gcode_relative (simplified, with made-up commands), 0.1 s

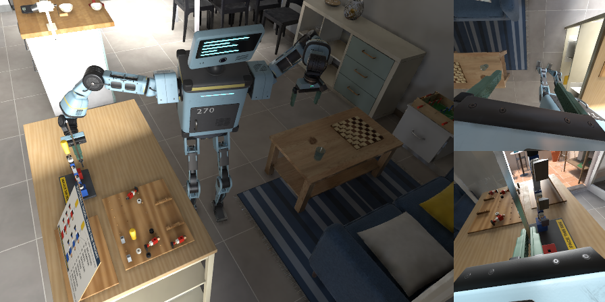R 158 -713 161, 87 23 -44, 25 -97 0, 6. L 334 366 513, 0 0 -100, 0 -100 0, 110. Base. Camera 1423 -359 1403, -67 23 -71, 25 97 8

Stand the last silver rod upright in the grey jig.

T1 G91 G1 X-0.6 Y-1.2 Z-0.5 A0.0 B0.0 C0.0 S0.4
